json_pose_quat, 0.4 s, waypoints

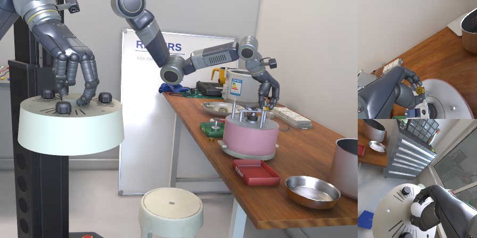R 408 -268 306, 0 0 -100, 99 15 0, 32, tips 14 23 124, 24 69 125, 6 71 125, -10 43 56, -22 42 51. L 511 527 188, 0 0 -100, -45 -89 0, 19, tips 14 -29 124, 24 -63 125, 6 -62 125, -10 -43 56, -22 -42 51. Base. Camera 927 -674 460, -53 80 -28, 81 58 9
{"right": {"position": [0.408, -0.268, 0.306], "rotation": [0.001, -0.654, -0.757, 0.001], "gripper": 0.032, "thumb": [0.014, 0.023, 0.124], "index": [0.024, 0.069, 0.125], "middle": [0.006, 0.071, 0.125], "ring": [-0.010, 0.043, 0.056], "little": [-0.022, 0.042, 0.051]}, "left": {"position": [0.511, 0.527, 0.188], "rotation": [0.001, 0.973, -0.230, 0.000], "gripper": 0.019, "thumb": [0.014, -0.029, 0.124], "index": [0.024, -0.063, 0.125], "middle": [0.006, -0.062, 0.125], "ring": [-0.010, -0.043, 0.056], "little": [-0.022, -0.042, 0.051]}, "base": [0.000, 0.000, 0.000]}

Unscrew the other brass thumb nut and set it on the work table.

{"right": {"position": [0.408, -0.267, 0.306], "gripper": 0.017, "thumb": [0.017, 0.050, 0.116], "index": [0.022, 0.056, 0.121], "middle": [0.006, 0.058, 0.120], "little": [-0.021, 0.041, 0.052]}, "left": {"position": [0.510, 0.526, 0.194], "rotation": [0.002, 0.819, -0.574, -0.003], "thumb": [0.014, -0.030, 0.124], "index": [0.024, -0.064, 0.125], "middle": [0.006, -0.064, 0.125], "ring": [-0.010, -0.041, 0.057], "little": [-0.021, -0.042, 0.051]}, "base": [0.000, 0.000, -0.001]}
